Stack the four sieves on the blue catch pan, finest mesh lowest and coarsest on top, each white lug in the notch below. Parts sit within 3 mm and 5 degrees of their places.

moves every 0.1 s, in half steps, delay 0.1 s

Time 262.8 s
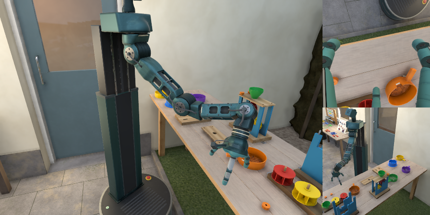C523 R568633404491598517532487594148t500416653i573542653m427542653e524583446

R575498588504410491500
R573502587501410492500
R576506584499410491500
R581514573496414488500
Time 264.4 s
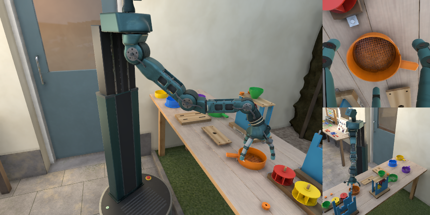C523 R609640435500600500412500547148t500416653i573542653m427542653e531584463

R506510517500496500500t500504501i495497502m505497502
R507520516t500514504i481489505m519489505
R502526505t500502501i497498501m503498501
R500532500t500510502i487492503m513492503
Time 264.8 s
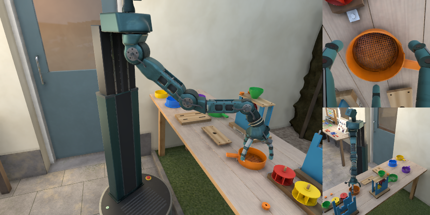C523 R610643437500600500411500546131t500424655i563536656m437536656e531584464

R499536497t500511501i486492501m514492501
R501528498t500513502i483490502m517490502
R500520500t500491497i511506496m489506496
Rt500489496i513507495m487507495
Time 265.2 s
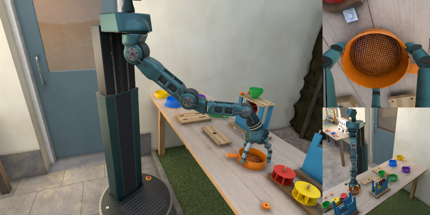C523 R611648437500600500411500546125t500427655i561535656m439535656e532583464

Rt500488496i514508495m486508495
Rt500496499i506503498m494503498
Rt500501500i499500500m501500500
Rt500503501m503498501
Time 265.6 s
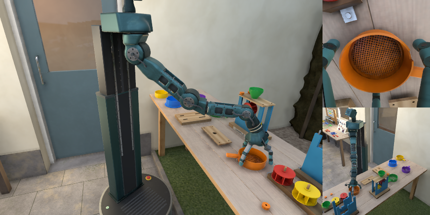C523 R611650437500600500411500546148t500416652i573542651m427542651e532583464

hold
Rt500509501i495497501m506497501
Rt500512500i490494500m510494500
Ri489493500m511494500
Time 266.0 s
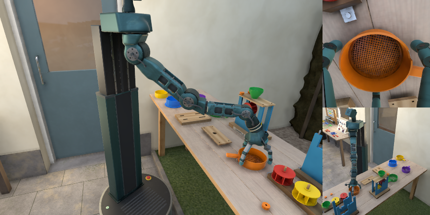C523 R610650437500600500411500546140t500423653i568540652m432539652e532583464

Rt500507500i496498500m504498500
Rt500499501i499499501m501499501
Rt500501502i491495502m509495502
Rt500507502i481489502m519489502
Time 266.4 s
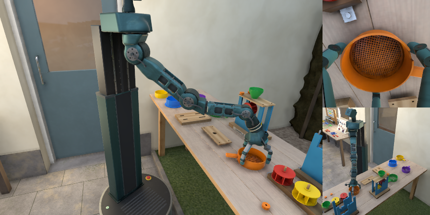C523 R610650437500600500411500546128t500429653i563536652m437536652e532583464

Rt500513502i476486501m524486501
R500494500m522487501
R500484500
R500460500
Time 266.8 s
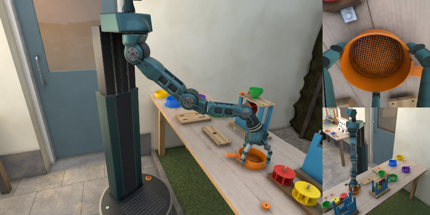C523 R611649437500600500411500546124t500429654i561535653m439535653e532583464

R500434500i478487501
R503418499502516501500
R504414500505540504500
R499436504505564504500
